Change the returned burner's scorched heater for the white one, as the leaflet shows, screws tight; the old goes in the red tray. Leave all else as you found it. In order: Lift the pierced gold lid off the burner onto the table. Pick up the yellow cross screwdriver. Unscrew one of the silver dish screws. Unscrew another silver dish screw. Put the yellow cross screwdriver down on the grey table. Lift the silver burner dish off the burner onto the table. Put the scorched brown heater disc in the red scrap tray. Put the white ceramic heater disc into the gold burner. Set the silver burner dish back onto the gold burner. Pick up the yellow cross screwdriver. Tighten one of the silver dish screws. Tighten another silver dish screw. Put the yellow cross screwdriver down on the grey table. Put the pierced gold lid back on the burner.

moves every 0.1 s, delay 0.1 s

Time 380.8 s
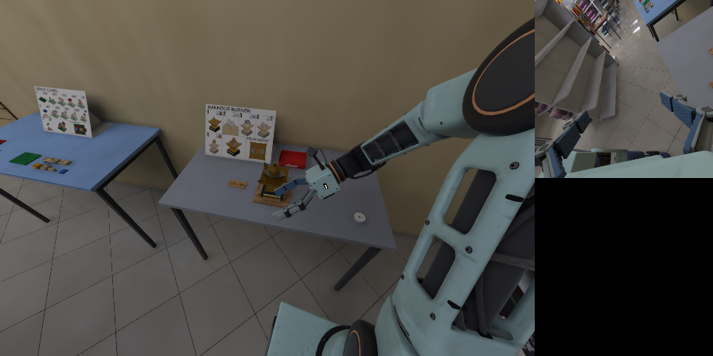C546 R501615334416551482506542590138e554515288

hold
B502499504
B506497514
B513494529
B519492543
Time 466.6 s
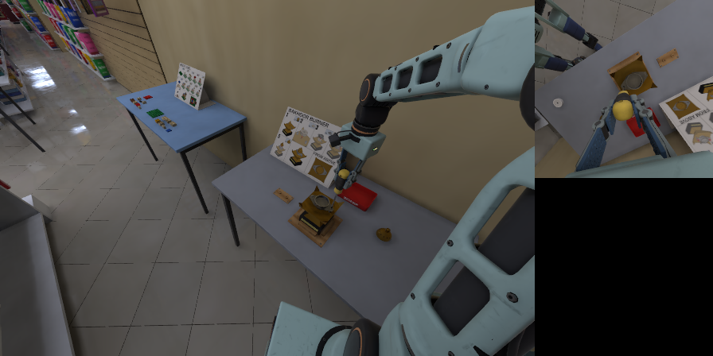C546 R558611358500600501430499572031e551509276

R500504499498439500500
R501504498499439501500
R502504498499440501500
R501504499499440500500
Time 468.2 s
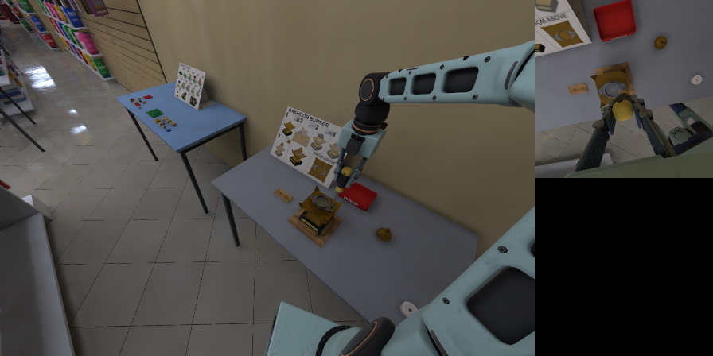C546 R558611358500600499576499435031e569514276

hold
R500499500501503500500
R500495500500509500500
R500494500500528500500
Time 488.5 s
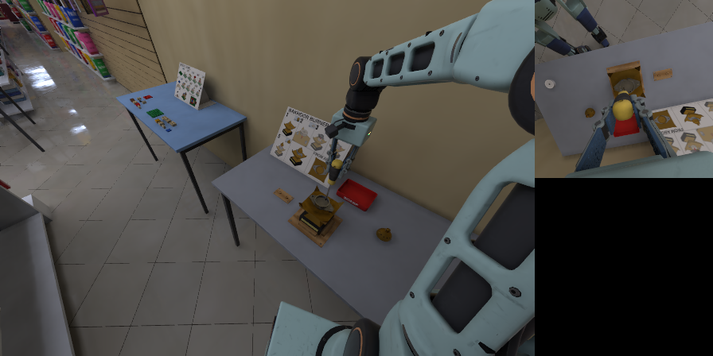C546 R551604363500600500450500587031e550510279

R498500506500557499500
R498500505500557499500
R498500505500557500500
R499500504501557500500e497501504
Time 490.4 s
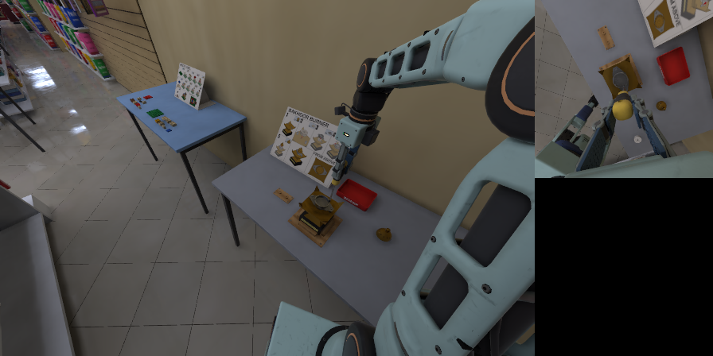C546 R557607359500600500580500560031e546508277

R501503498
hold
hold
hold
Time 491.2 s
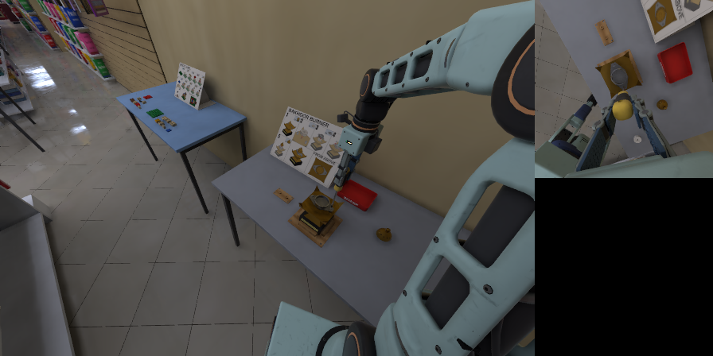C546 R557611358500600500579500561031e547509278

R500505499500475500500
R499504499500453501500
R499504498500442501500
R499504498499440501500
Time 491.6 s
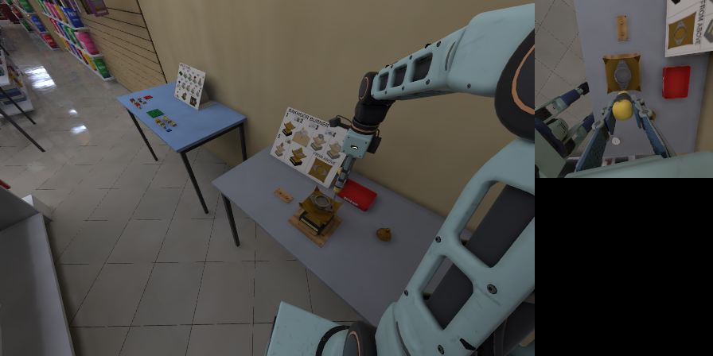C546 R557611358500600500534500594031e548509277

R499504498499440500500
R499504498499439501500
R500503498499439501500e510502498
R501503498499440501500
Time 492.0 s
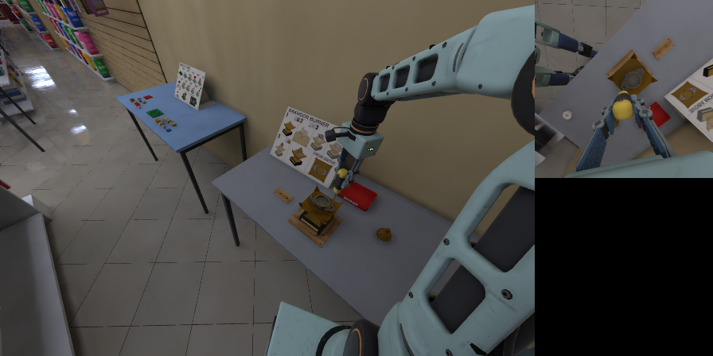C546 R557611358501600500447500585031e551509276

R501503498499440501500
R501503498499439501500
R501503498500439500500
R502503499500440500500
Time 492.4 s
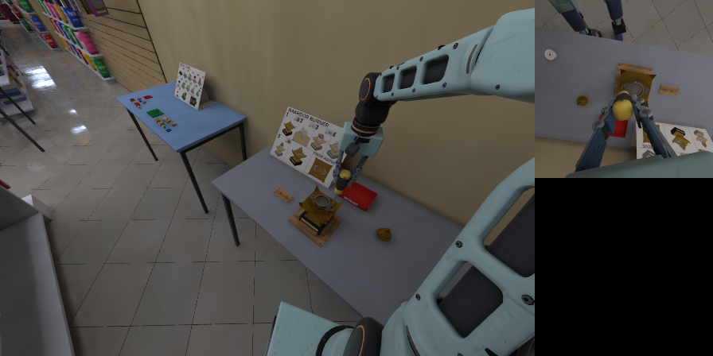C546 R557611357500600500401500512031e554509275

R502503500499439501500
R502503500499439500500e515503502
R502503500500439500500
R502503500500440501500
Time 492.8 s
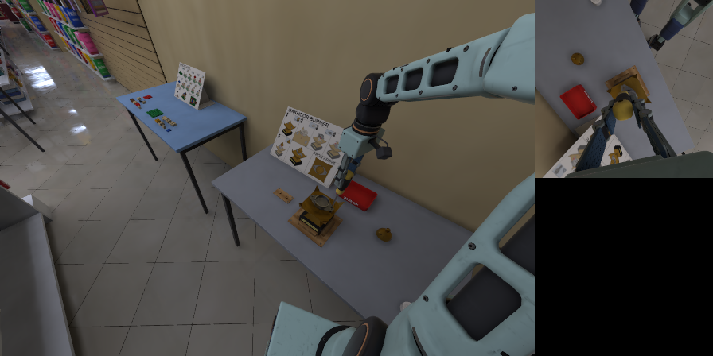C546 R558611357500600500429500430031e559510275

R502503501499440500500
R501503502500440500500
R501503502500439500500
R500503502500439501500e520508501
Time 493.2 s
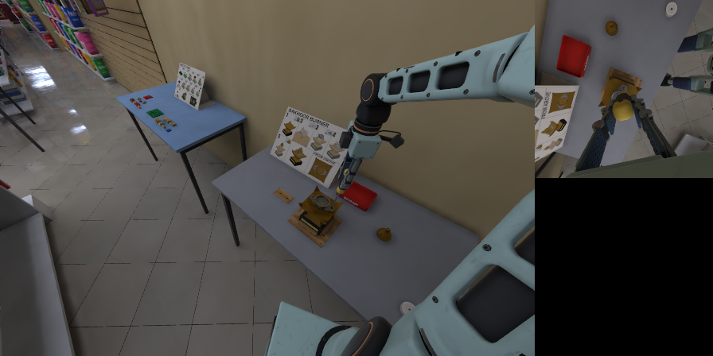C546 R558611358500600500522500402031e564512276

R500503502500439501500
R500503502500444501500
R500503502500465501500
R500503501500487501500
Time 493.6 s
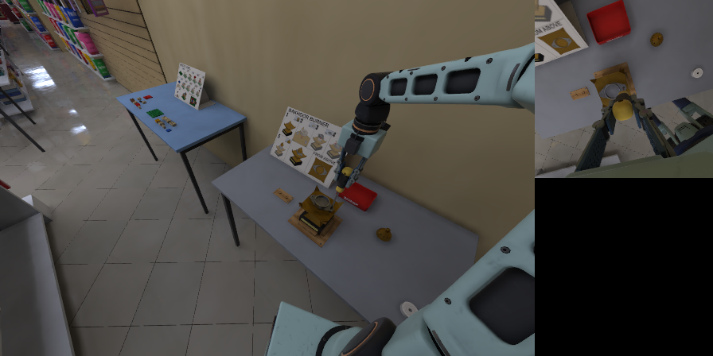C546 R558611358500600499576499435031e571515276

hold
R499503500501500500500
hold
hold
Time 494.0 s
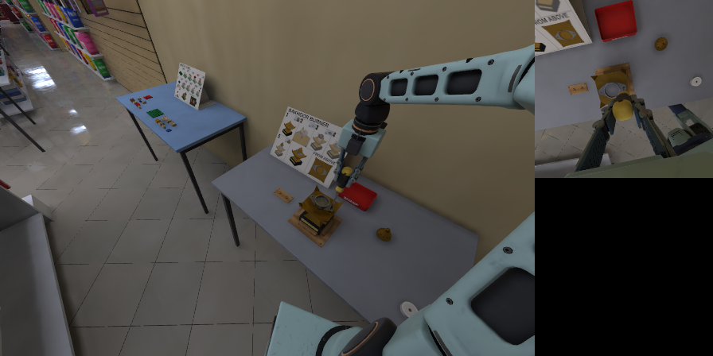C546 R558611358501600500577499436031e572515276

R500498501500503501500
R500493500500506501500
R501483500501506500500
R502477499501505500500
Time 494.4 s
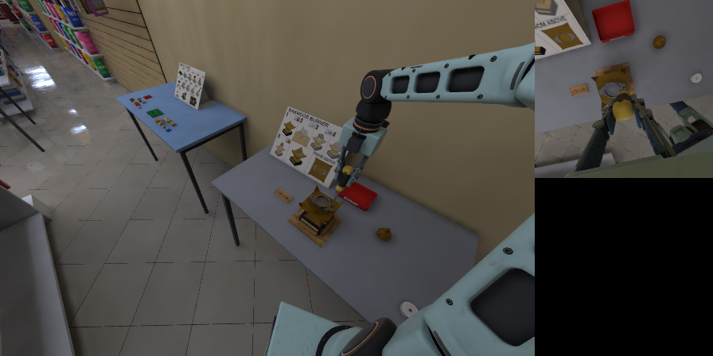C546 R558608358500600500572500431031e570514274

R505479498501510500500
R510485498501518501500
R520491495502532501500
R528495492503545502500
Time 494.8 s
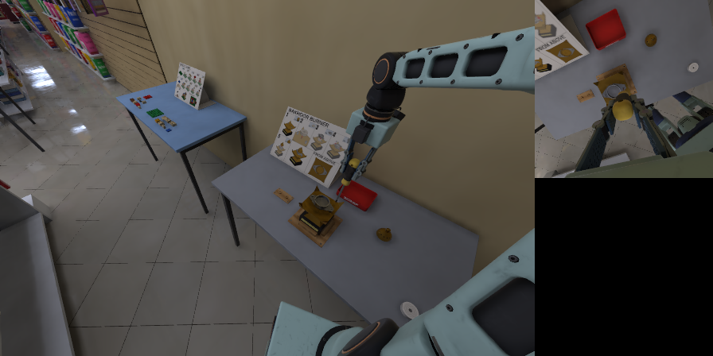C546 R565601356499600503542503409031e566511270

R532498490503553504500
R533500491503554504500
R534501492502554504500
R533500491502555505500
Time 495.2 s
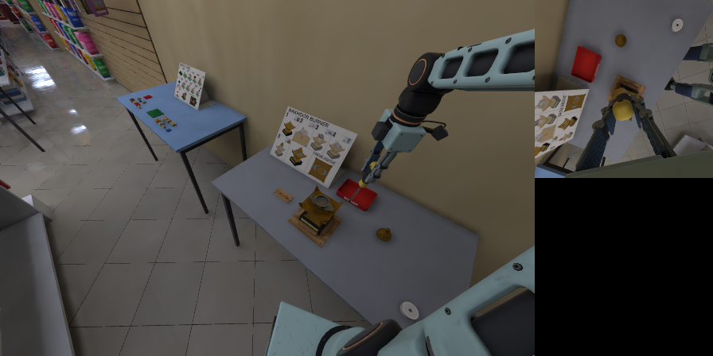C546 R579601353497600509462507408031e562508265

R532500491502555507500
R532501492502554508500e502499493
R533502492502555508500e505500495
R533502492501555509500
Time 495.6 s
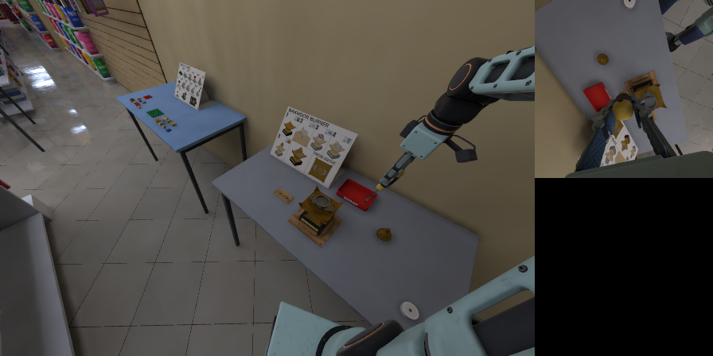C546 R593601349495599516406501466031e562507262

R532501493501554510500
R532501494501553511500
R532501493501554512500
R533501493500554513500
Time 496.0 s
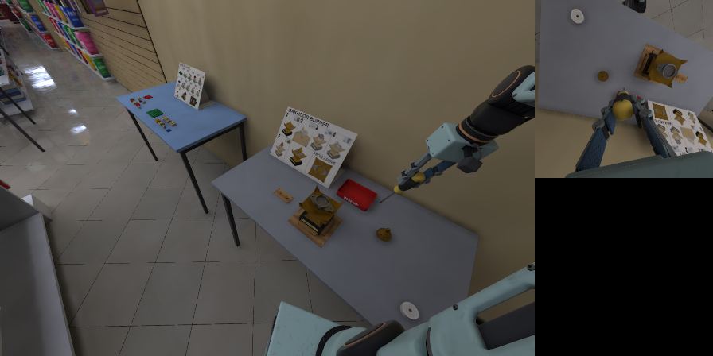C546 R606602347493597522407485534031e564508262

R533501494500554513500
R533502495500553514500
R533502494500553515500
R534504494499552516500
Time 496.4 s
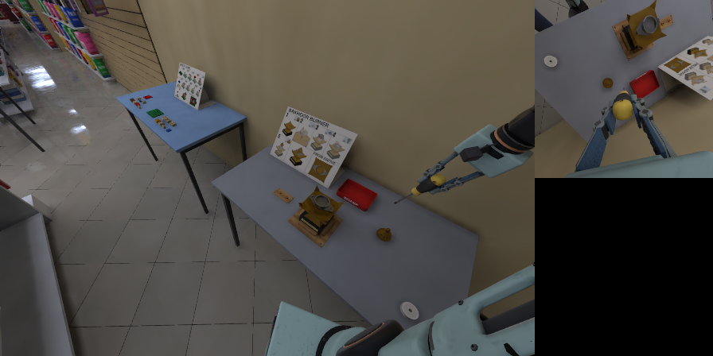C546 R620602344491596528465471589031e569510263

R532511494499551517500
R530519495499550517500e521511504
R527531495499546516500
R524542495499543516500
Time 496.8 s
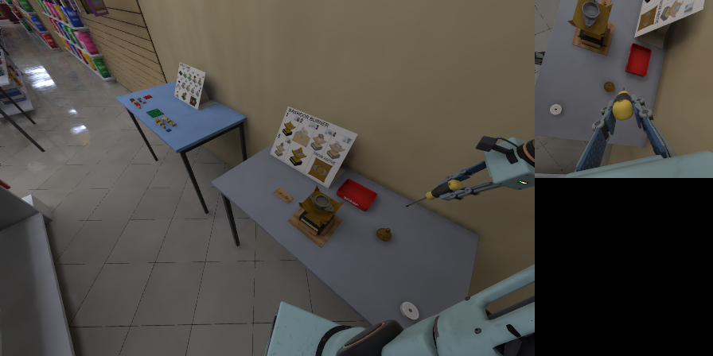C546 R633610342489594533541474587031e578515266

R520550497499540515500
R518555497498537515500
R516555496498534514500
R515552496499531512500
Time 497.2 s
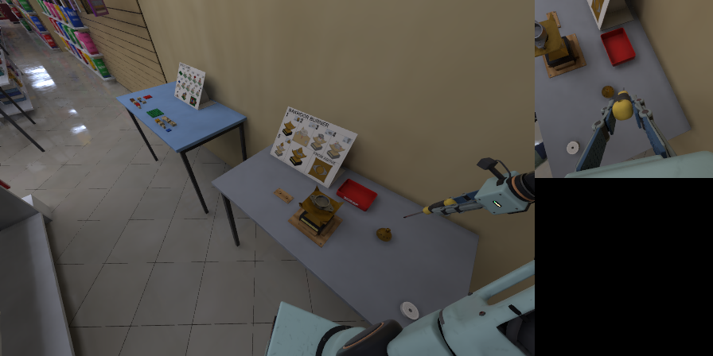C546 R642633341487592538585491551031e590524271

R510540497499521508500
R505529498500511505500
R502522500500505502500
R501519500500502500507
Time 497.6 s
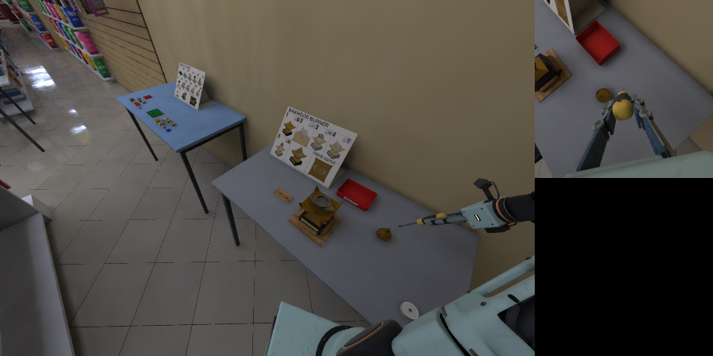C546 R645648340487591540595500532031e596530274

R500511500
R500504498
R502507490
R504513482
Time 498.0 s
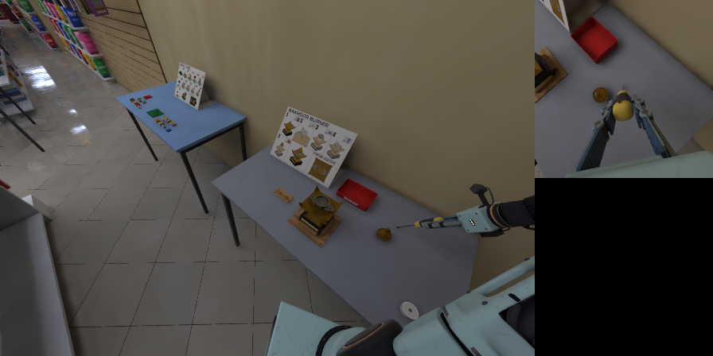C546 R646651338488591540595499531031e598532273

R506519476
R507522475
R507520478
R505518482
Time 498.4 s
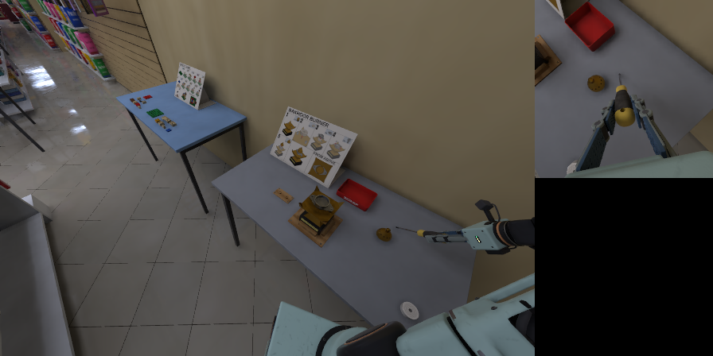C546 R649661327487591541595499531031e603535269

R504521484499500500500e512511491
R504524484
R505525485
R504524488
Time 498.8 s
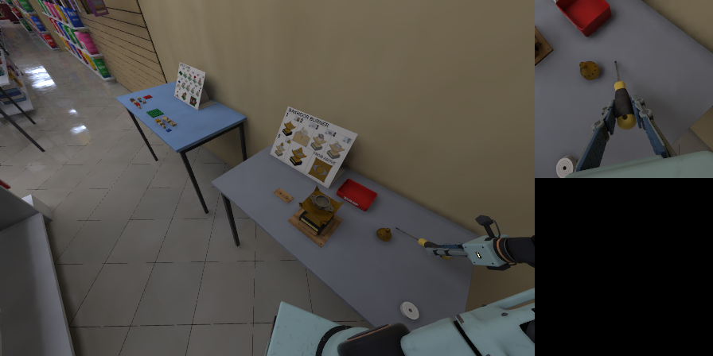C546 R650670322487591540595500531031e608541265

R503523491
R502521493
R502520494
R502518495500501500510
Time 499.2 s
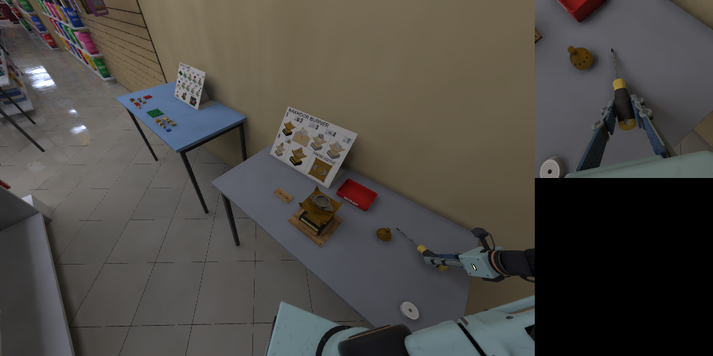C546 R651679318487591540595500531031e613547264

R501511497500501500509
hold
hold
R500500500500500500518
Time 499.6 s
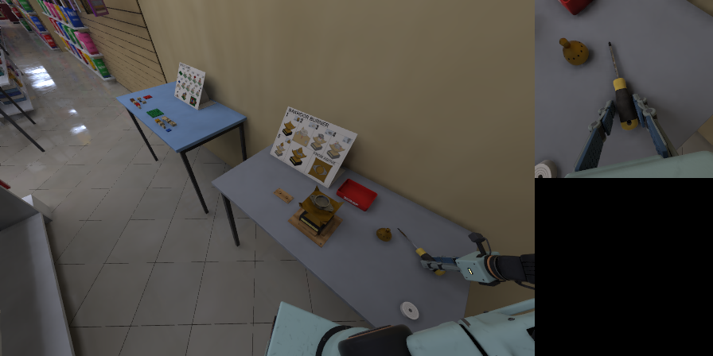C546 R652682318487591540595500530040e614549264

hold
hold
hold
hold
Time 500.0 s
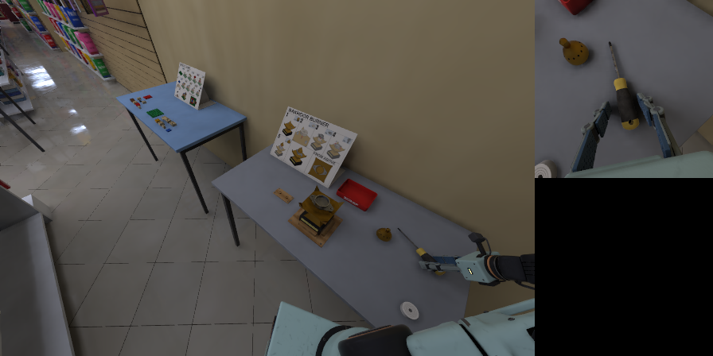C546 R652682318487591540595500531058e614549263

hold
R501486498
R501470496499500500524
R497456497499499499500
R492450501499498499500
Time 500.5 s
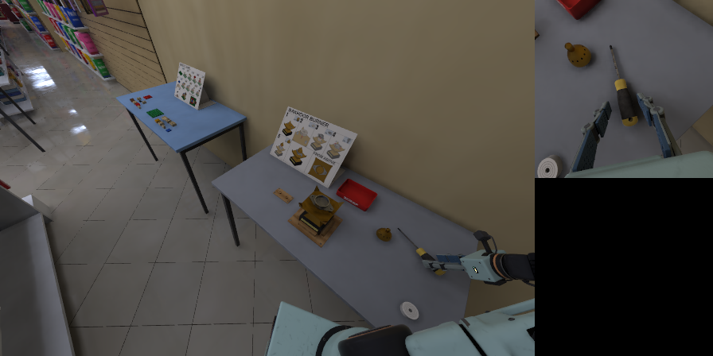C546 R651671316488591540595499531068e609541263

R488446504498497499500
R484445508497497499500
R477449512497496498500
R469456516496495497500
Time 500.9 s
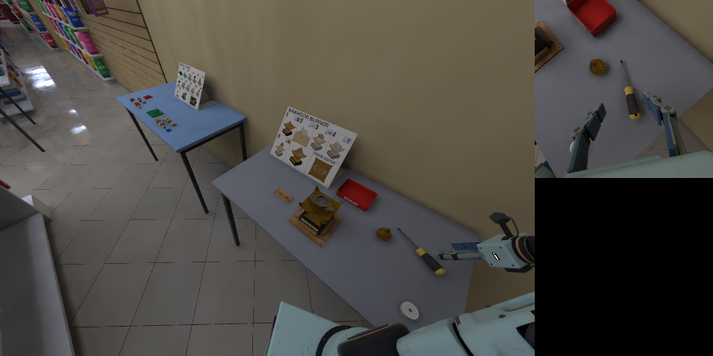C546 R644648319489593536594497535082e594525265

R460467520495494497500
R453477524495493497500e464479508
R449488526494493497500e468484508
R449495525494493497500
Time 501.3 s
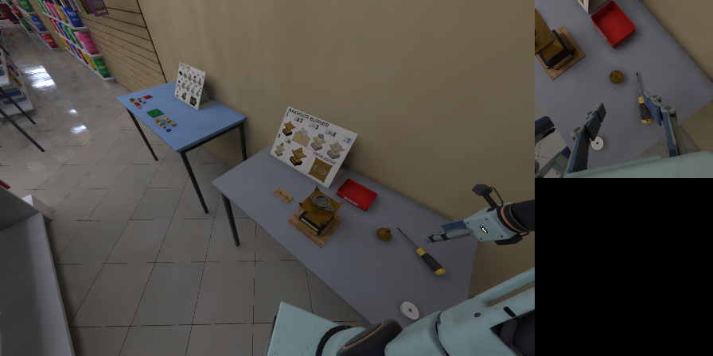C546 R625637329491596528590495544082e577515268

R448498526495493497500
R447498526495493497500
R447498526495493497500
R448498526495493497500
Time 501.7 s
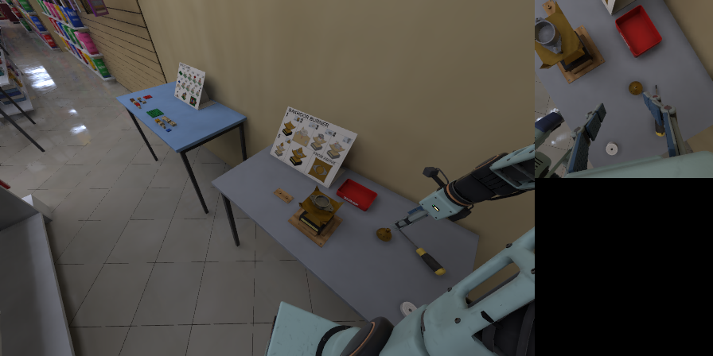C546 R605636339494598521585495552082e565511273

R448499526494493497500
R447498526494493498500
R447498526495493498500
R448499525495493498500
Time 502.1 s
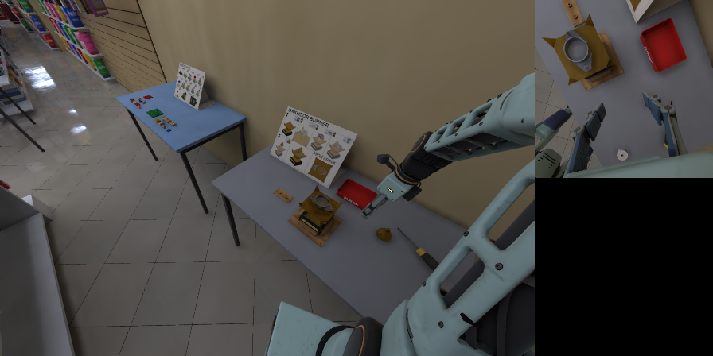C546 R579635351497599511579496562082e556511280

R447498527494493498500
R448499526494493498500e487508522
R451499525495493498500
R456499522496494499500
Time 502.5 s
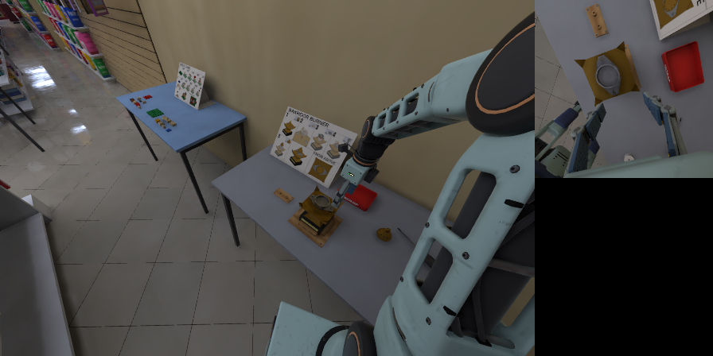C546 R559635360499600503572499569082e549514289

R473499513
R491500504499499500500
hold
hold
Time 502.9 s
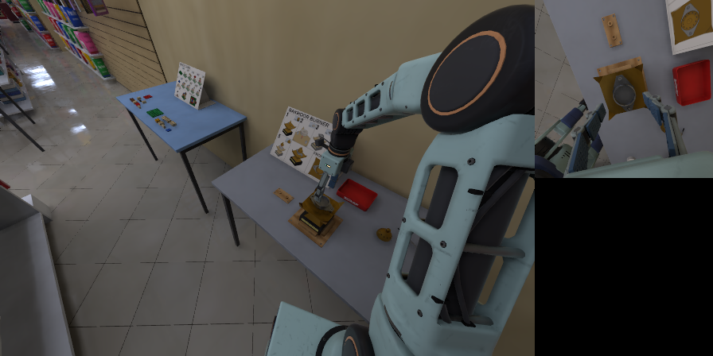C546 R550635365500600499569500572082e546516293

R500500500
hold
hold
R500509500
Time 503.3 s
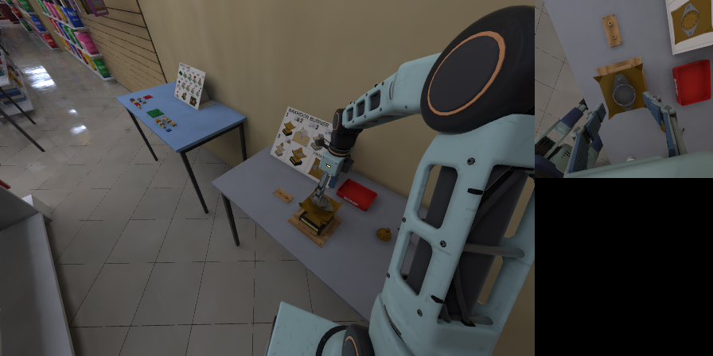C546 R550635365500600500569500572082e547516293

R500519500
R500525500
R500525501
R500524500
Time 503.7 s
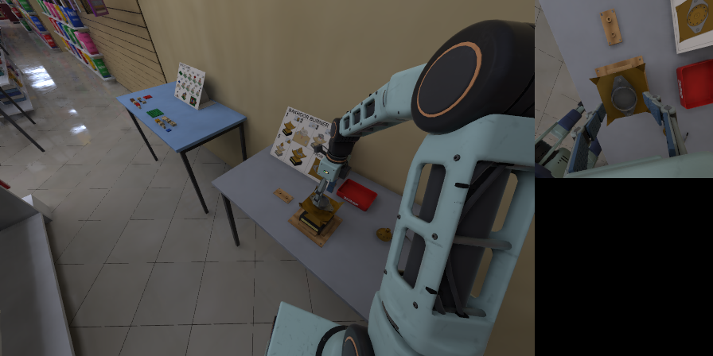C546 R550644365500600499569501572082e547519297

R500521500
R500513500501500500500
hold
hold
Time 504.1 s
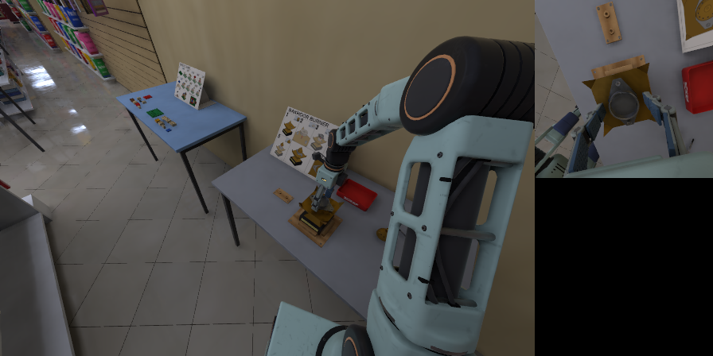C546 R550650365500600500569500572082e548521300

R500500500500500500472
hold
hold
hold
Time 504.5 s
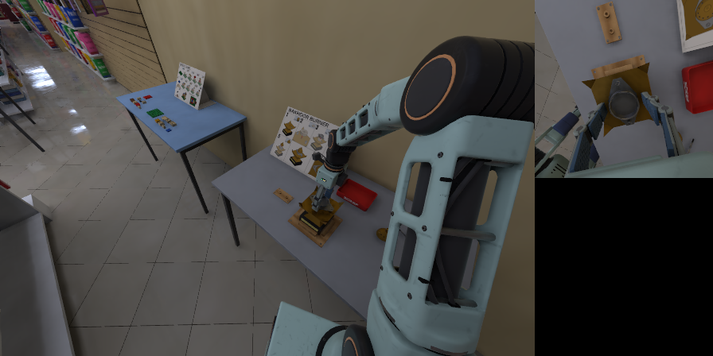C546 R550650365500600500570500572065e548522300

hold
hold
R500499500
R500494500500500500494
R500489500
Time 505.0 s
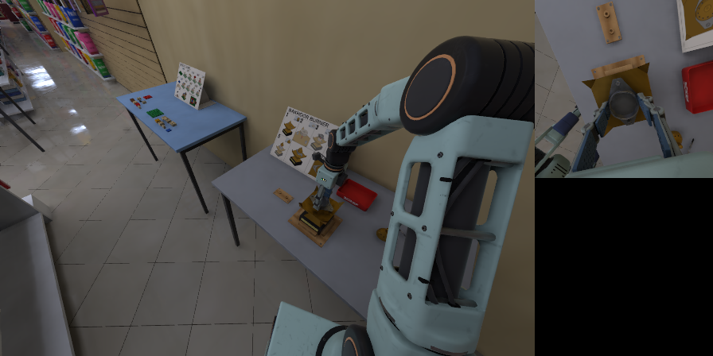C546 R550649365500600500569500572059e547521300

R500490500
hold
hold
hold
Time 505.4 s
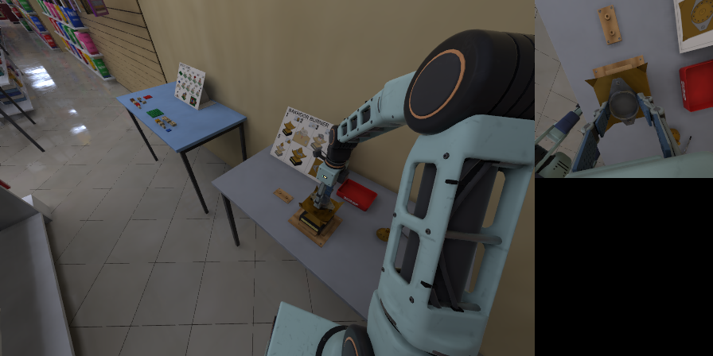C546 R550647365500600500569500572059e547520299

hold
R501489499
R502478498
R505476495
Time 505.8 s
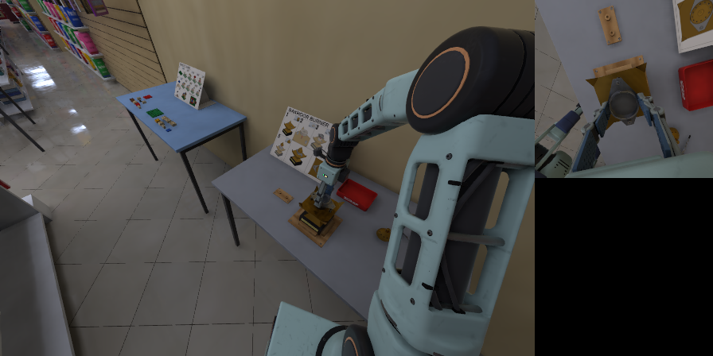C546 R550642365500600500569500572059e547518296

R510482491
R522488480
R532491470
R535494467e512489476
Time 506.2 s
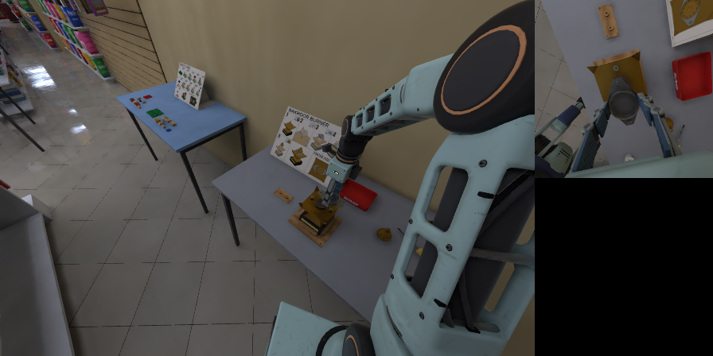C546 R561636355500600501569500572059e549513288

R533498470
R531502471
R532506470
R533516469
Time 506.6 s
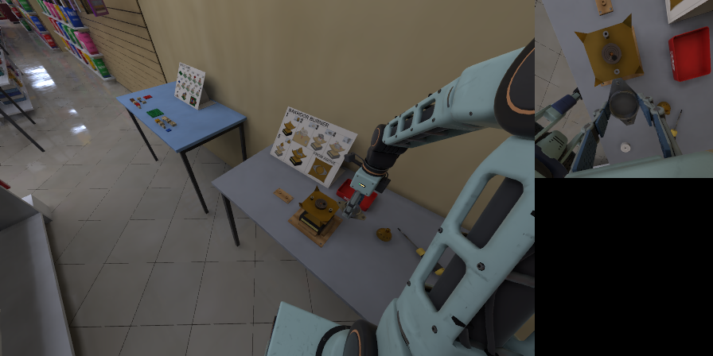C546 R575638342500600500569500572059e553511280

R533526469
R529537473
R523544479
R517549484
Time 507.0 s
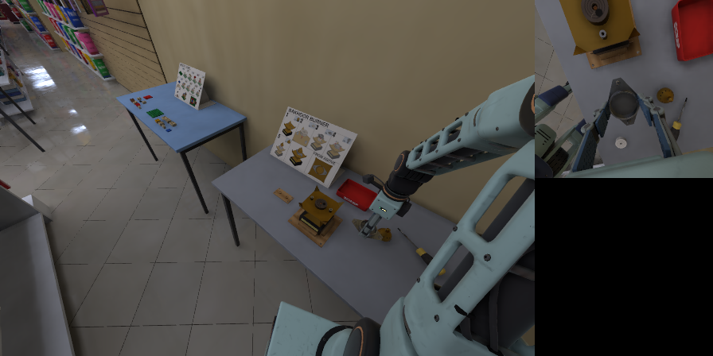C546 R586652333500600500569500572059e561514283

R513551487
R510550490
R509544492
R506533494
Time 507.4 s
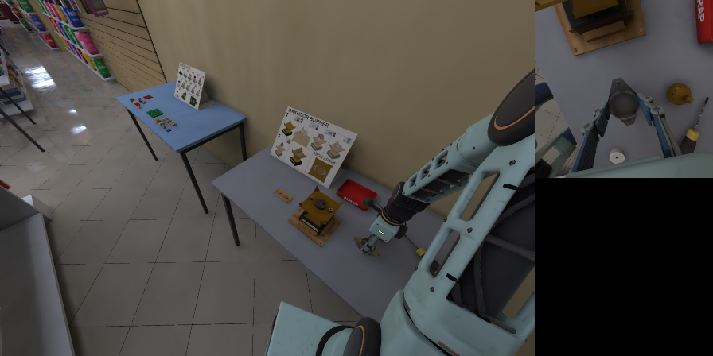C546 R591674328500600499570500572059e571525295

R503522497
R501516499
R500514500500500500521
R500509500
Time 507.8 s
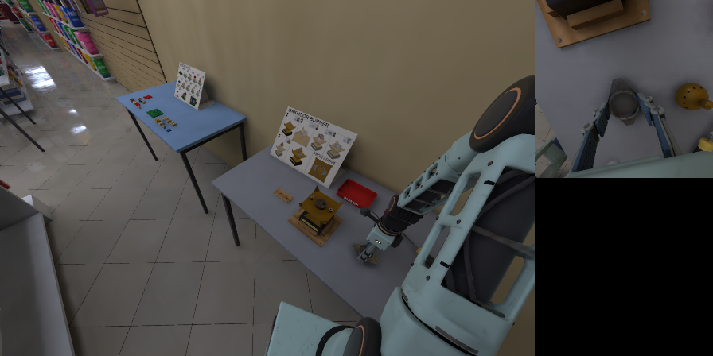C546 R592682327500600500570500572059e575531300

hold
hold
hold
hold
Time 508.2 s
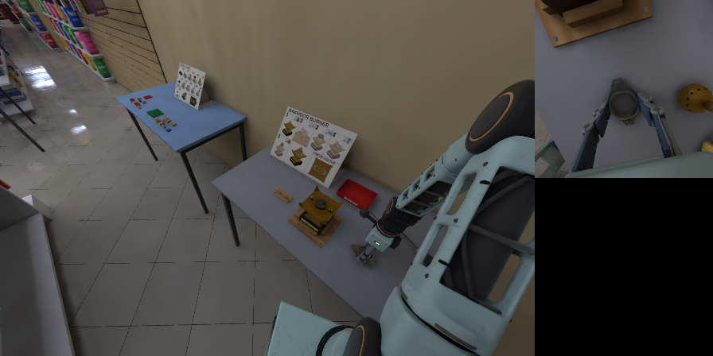C546 R592683327500600500570500572059e575531300

hold
hold
hold
hold
